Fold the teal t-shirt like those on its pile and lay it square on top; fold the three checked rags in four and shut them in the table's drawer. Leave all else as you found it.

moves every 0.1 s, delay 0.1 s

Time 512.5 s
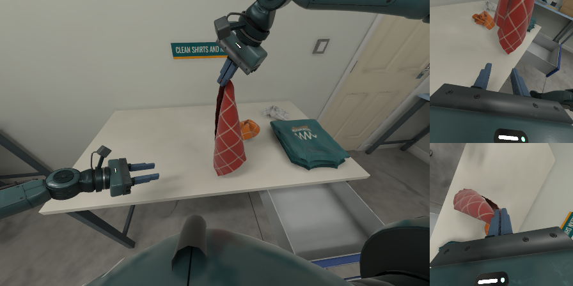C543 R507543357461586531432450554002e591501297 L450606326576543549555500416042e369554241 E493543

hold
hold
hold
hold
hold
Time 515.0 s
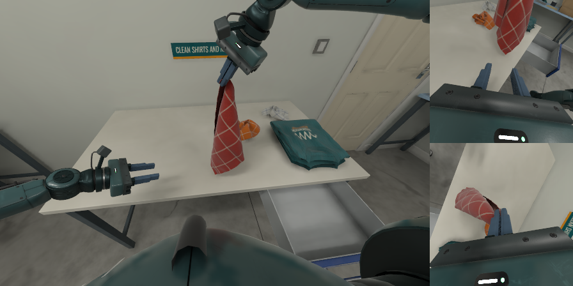C543 R507543357461586531432450554002e591501297 L450606326576543549555500416042e369554241 E493543

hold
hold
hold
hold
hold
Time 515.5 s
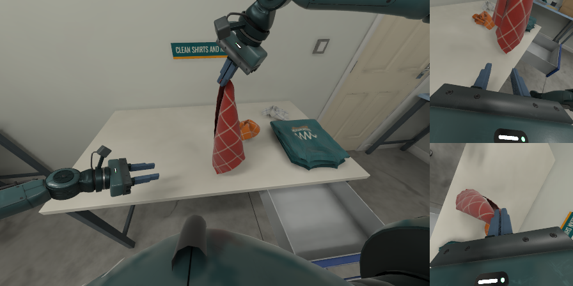C543 R507543357461586531432450554002e591501297 L450606326576543549555500416042e369554241 E493543

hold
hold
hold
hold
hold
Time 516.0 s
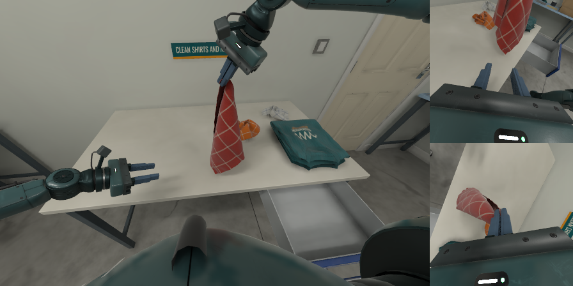C543 R507543357461586531432450554002e591501297 L450606326576543549555500416042e369554241 E493543

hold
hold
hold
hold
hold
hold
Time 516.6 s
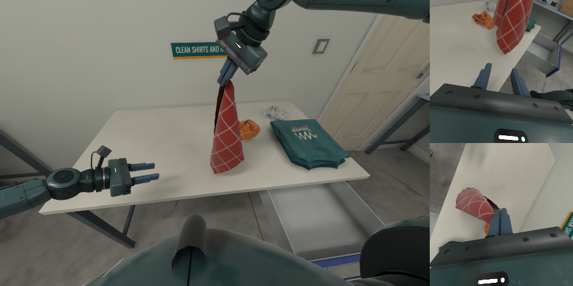C543 R507543357461586531432450554002e591501297 L450606326576543549555500416042e369554241 E493543

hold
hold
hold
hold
L505501505501500499500
L511501511501501498497
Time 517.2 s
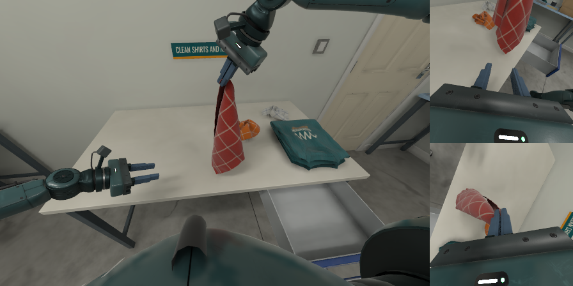C543 R507543357461586531432450554002e591501297 L450606326576543549555500416042e369554241 E493543

L518502517501501498500
L522502521502501497500
L526503525503501496500
L527503527502502496497
L528503527502502496500e518524527
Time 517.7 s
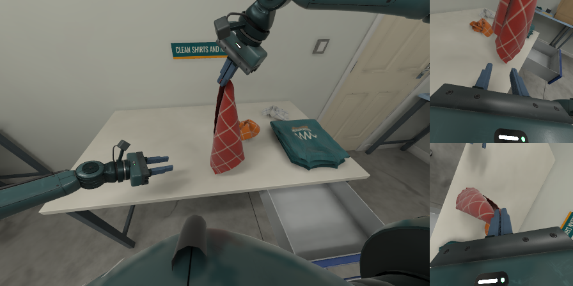C543 R507543357461586531432450554002e591501297 L462607336579536549553500415036e373562252 E493543

L528503527503501496500e520525525
L528504527503501496500e522523524
L528502527502501496496e525521525
L528503527502501496500e526520523
L528503527503501497500
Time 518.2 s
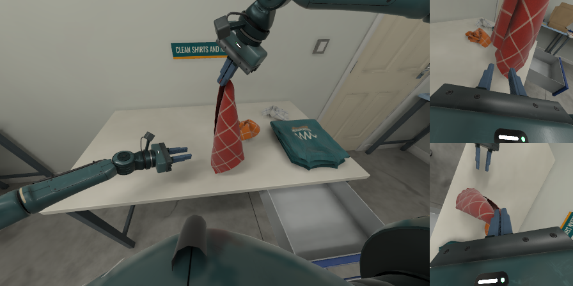C543 R507543357461586531432450554002e591501297 L475608350583529548550499413032e385574266 E493543

L526502525503501497500
L524502523502501497500e529521515
L519502518502501497500e525518511
L514502513501500498497e518511508
L507500508e510504505
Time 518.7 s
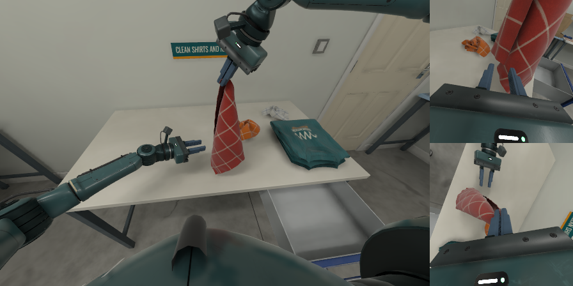C543 R507543357461586531432450554002e591501297 L489610363586521547548500412032e400584276 E493543

L502500503500500500500e503501502
hold
hold
hold
hold
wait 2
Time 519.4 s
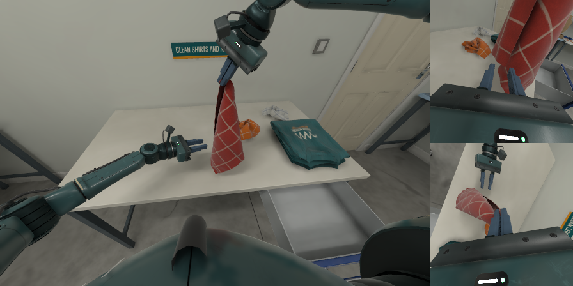C543 R507543357461586531432450554002e591501297 L490610364586521547548500412029e402585277 E493543

R503500497498501502500
R507500495497504504500
R512499492495506506500
R515499490493508508500
R517499488492509510500
R518500488492510510500
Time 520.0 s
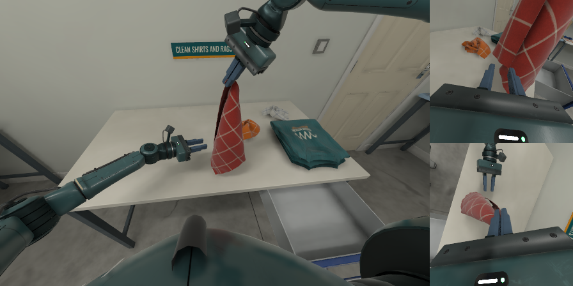C543 R512543354456585529442448563002e597503295 L490610364586521547548500412029e402585277 E493543

R518500488491510510500
R518499487491510510500
R518499487491510510500
R519499487491510511500
R519499488491510511500
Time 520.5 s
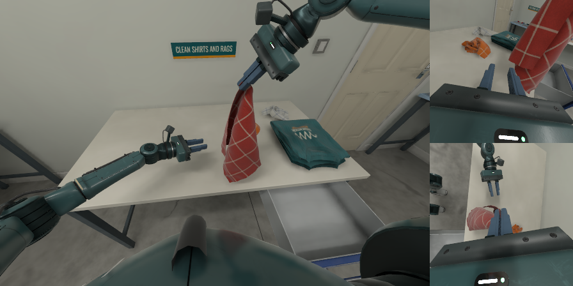C543 R521542347445580525465450579002e610508287 L490610364586521547548500412029e402585277 E493543

R518499488491510510500
R518499488491510510500
R518499488491510510500
R519499488491511510500
R519499488491510510500
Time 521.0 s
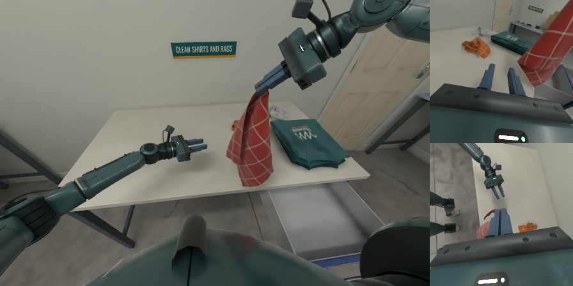C543 R531542341435572525490460591002e622516277 L490610364586521547548500412029e402585277 E493543

R519499489492510511500
R519499489491510511500
R519499489491510510500
R518498488491510510500
R518499488491510510500
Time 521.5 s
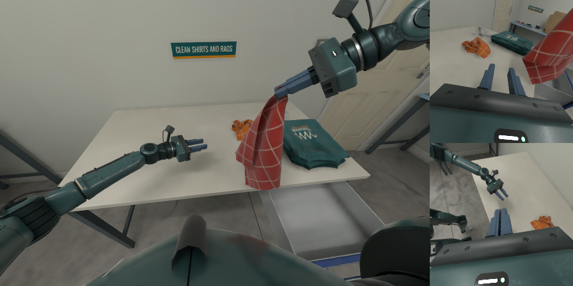C543 R541541335427562528515475596002e630527265 L490610364586521547548500412029e402585277 E493543

R519499489491510510500
R518499490492510510500
R516499491493509509500
R513499492494507507500
R510499494495505505500
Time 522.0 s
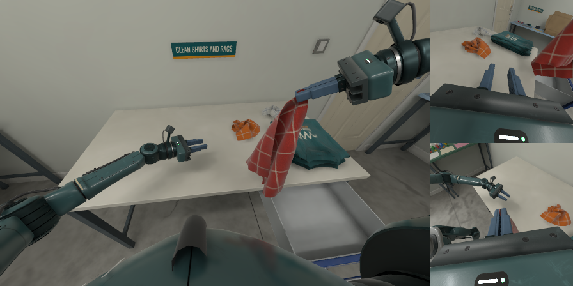C543 R551541329422552533535494593002e635540254 L490610364586521547548500412029e402585277 E493543

hold
hold
R500500500500500500500
hold
hold
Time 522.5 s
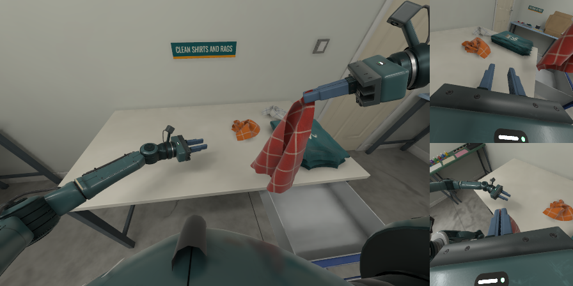C543 R553540327421550534539499592002e635544251 L490610364586521547548500412029e402585277 E493543

hold
hold
hold
hold
hold
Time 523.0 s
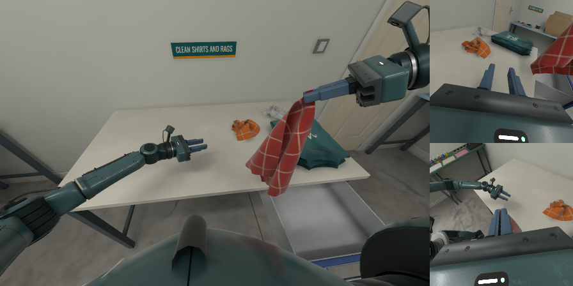C543 R553540327421550534539499592002e635544251 L490610364586521547548500412029e402585277 E493543

hold
Re500504502 Le500500499
hold
hold
Re499506503 Le500500500
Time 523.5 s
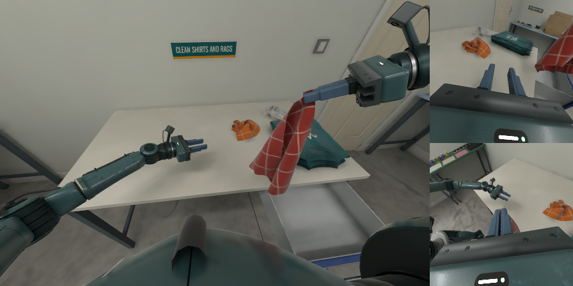C543 R553540327421550535540499592002e635545252 L490610364586521547548500412029e402585277 E493543

hold
Re499509504
Re498509506
Re498511506
Re498512506
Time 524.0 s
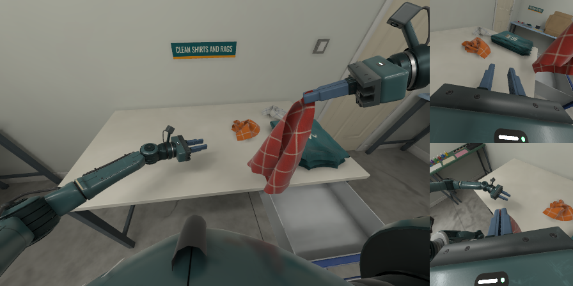C543 R553541327421550535540499592002e634549254 L490610364586521547548500412029e402585277 E493543

Re497516508
R499500500e495519511
Re492523515
Re490526517
Re487528520
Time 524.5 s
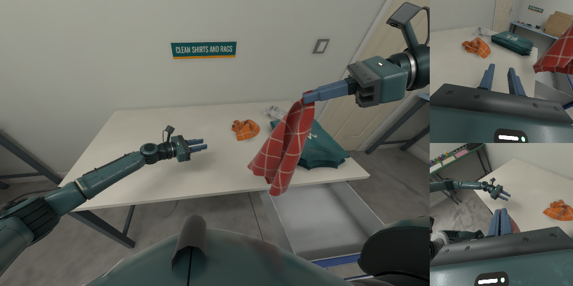C543 R553541327421550535540499592002e632558259 L490610364586521547548500412029e402585277 E493543

Re486526519
L500500500
hold
hold
hold
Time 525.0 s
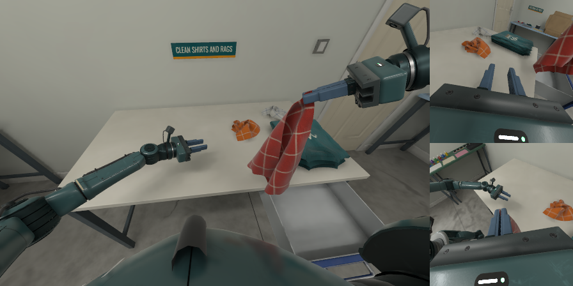C543 R553541327421550535540500592002e627567266 L490610364586521547548500412029e402585277 E493543

hold
hold
hold
hold
hold
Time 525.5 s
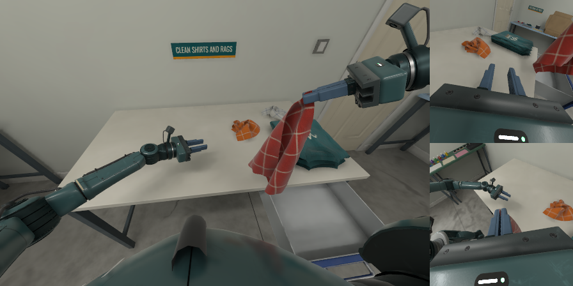C543 R553541327421550535540500592002e627567266 L491610364586521547548500412029e402585277 E493543

hold
hold
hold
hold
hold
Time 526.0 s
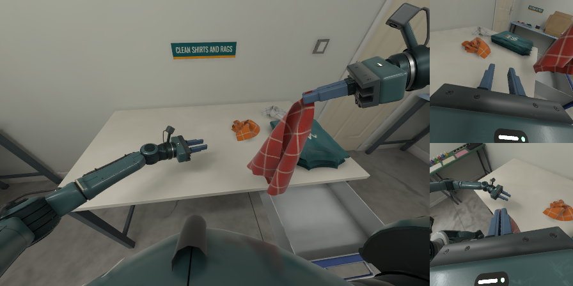C543 R553541327421550535540500592002e627567266 L491610364586521547548500412029e402585277 E493543

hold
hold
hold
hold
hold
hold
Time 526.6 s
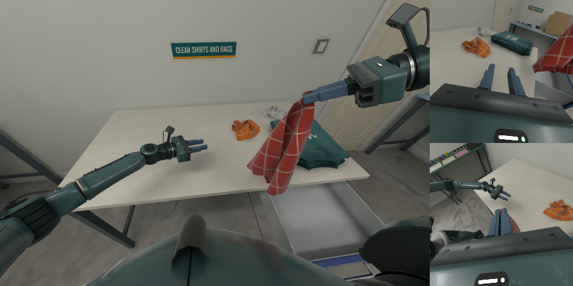C543 R553541327421550535540500592002e627567266 L491610364586521547548500412029e402585277 E493543

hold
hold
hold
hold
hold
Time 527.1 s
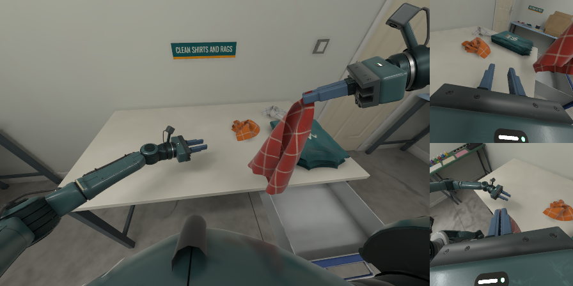C543 R553541327421550535540500592002e627567266 L490610364586521547548500412029e402585277 E493543

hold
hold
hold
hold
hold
L503499492500501500503
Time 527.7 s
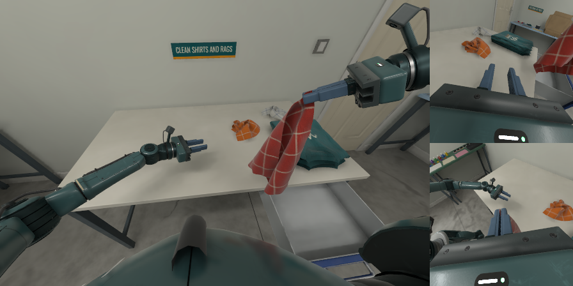C543 R553541327421550535540500592002e627567266 L490610364586521547548500412029e402585277 E493543

L506497482500502500504
L510496473500503501500
L513496467499504501500e486490496
L517495463499505501500
L519496461499506501504
